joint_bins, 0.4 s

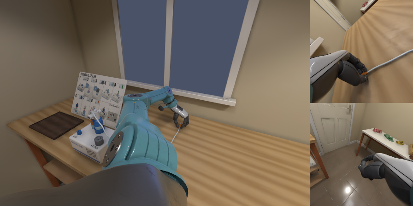R joints 57 110 -60 121 -83 41 -144, 384 -438 142, -2 37 -93, 96 -26 -12, 0, tips 33 78 94, 28 110 121, 5 40 64. L joints -31 74 37 48 119 -71 -81, 281 714 16, -1 -1 -100, -94 35 0, 8, tips 15 -34 124, 24 -54 126, 6 -59 125. Torso joints 312. Base. Head 85 28. Camera 75 91 516, 8 88 -47, 100 -9 0

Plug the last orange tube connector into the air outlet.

128 128 128 128 128 128 128 0 128 128 128 128 128 128 128 128 128 86 119 195 153 108 114 172 0 128 124 126 128 130 127 128 131 127 128 128 128 128 128 128
